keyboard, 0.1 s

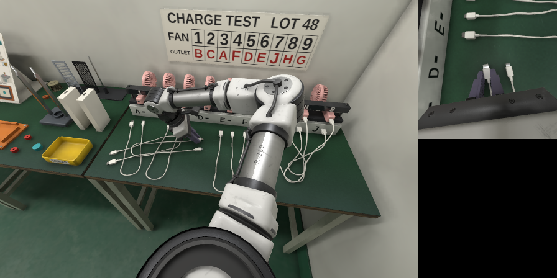R -50 548 483, 49 87 7, 14 0 -99, 15. Base. Camera 1343, 0 75 66, 100 0 0

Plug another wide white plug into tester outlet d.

> d1 r11 w1 x15
